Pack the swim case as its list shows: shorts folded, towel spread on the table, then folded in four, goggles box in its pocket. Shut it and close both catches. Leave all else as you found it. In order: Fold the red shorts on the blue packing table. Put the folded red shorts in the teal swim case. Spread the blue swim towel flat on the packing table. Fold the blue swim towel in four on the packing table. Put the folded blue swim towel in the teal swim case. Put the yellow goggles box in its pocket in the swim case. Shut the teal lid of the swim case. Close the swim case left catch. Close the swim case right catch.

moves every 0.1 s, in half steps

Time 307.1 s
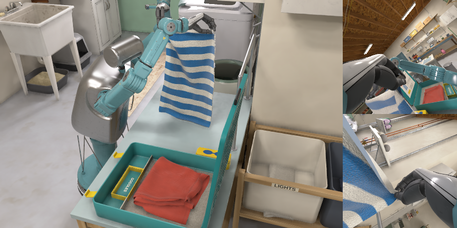C536 R538648614576564507550434555000t515543622i521557625m504555624e449686572 L479648635494574433493566574000t515459623i520448625m504446625e479688724

R512538524503496506500 L508534525510502498500
R513536528503496504500 L509534529510502500500
R513538530503496504500 L511536531510502500500
R514538532503496504500 L512536532512502498500
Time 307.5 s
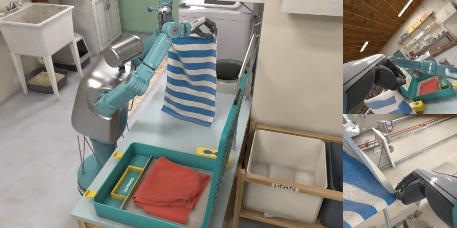C536 R541655620574566511551434555000t515543622i521557625m504555624e452689571 L481655641494579438495561579000t515459623i520448625m504446625e482692729

R514538536503496506500 L510536537512502498500e505514532
R515538538 L511534539510502500500
R515540540503496504500 L513536538510502500500
R515542540503496506500 L513536538510502498500
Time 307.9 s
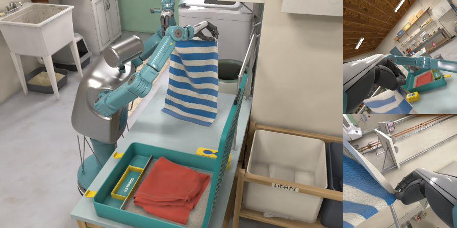C536 R543663628572568514551434555000t515543622i521557625m504555624e455691571 L484663649494583444496556583000t515459623i520448625m504446625e484695735

R517540540503496506500 L513536540510502498500
R515540542503496504500 L513536540512502500500
R515540540503496504500 L513536540512502500500
R515538538503496504500 L513534538510502498500
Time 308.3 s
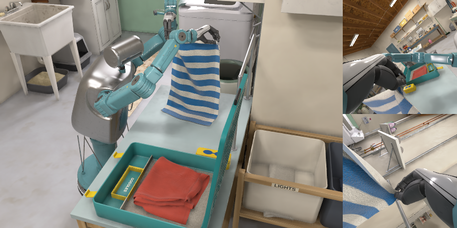C536 R546671636569570517552435555000t515543622i521557625m504555624e458694573 L487671658494587451497549587000t515459623i520448625m504446625e485700741

R515538540503496504500 L513534538510502498500
R515538538503496504500 L512536536510502500500
R514538536501496506500 L512536534510502500500e497518531
R514538534501494504500 L512534534510500500500
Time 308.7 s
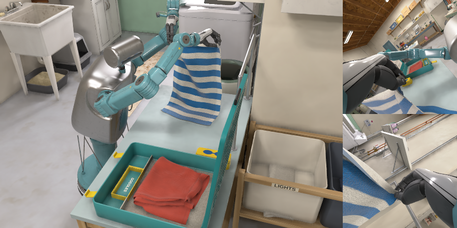C536 R549679645566572520552436556000t515543622i521557625m504555624e462696576 L490679666494590457498543590000t515459623i520448625m504446625e486704747

R512536534501494504500 L510534535510498500500
R512538532501494504500 L510536533512500500500
R514536532501494504500 L512536532510500500500
R514536532501494504500 L512534532510498500500
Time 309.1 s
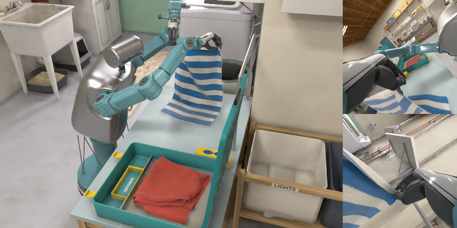C536 R552686652563574524551437558000t515543622i521557625m504554624e465700579 L492686673494593463498537593000t515459623i520448625m504446625e486708752

R514536532501494504500 L512534532510498500500
R512536532500494502500 L509536531510500500500
R514536532500494502500e511510516 L512536532510500500500
R514538534501494504500 L512536532510498498500
